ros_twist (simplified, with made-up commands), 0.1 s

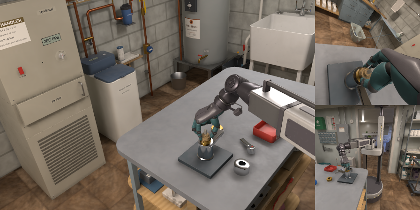R 681 -12 1002, 0 1 -100, 59 80 1, 26, tips 15 26 122, 24 67 123, 5 67 123, -8 29 70, -16 30 60. Camera 75 590 1678, 71 -47 -53, -59 -80 -9

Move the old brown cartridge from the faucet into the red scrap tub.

twist: {linear: {x: 0.005, y: -0.005, z: 0.023}, angular: {x: 0.00, y: 0.00, z: 0.00}}
gripper: {position: 0.012}
thumb: {thumb_x: 0.000, thumb_y: 0.000, thumb_z: 0.000}
index: {index_x: 0.000, index_y: 0.000, index_z: 0.000}
middle: {middle_x: 0.000, middle_y: 0.000, middle_z: 0.000}
ring: {ring_x: 0.000, ring_y: 0.000, ring_z: 0.000}
little: {little_x: 0.000, little_y: 0.000, little_z: 0.000}
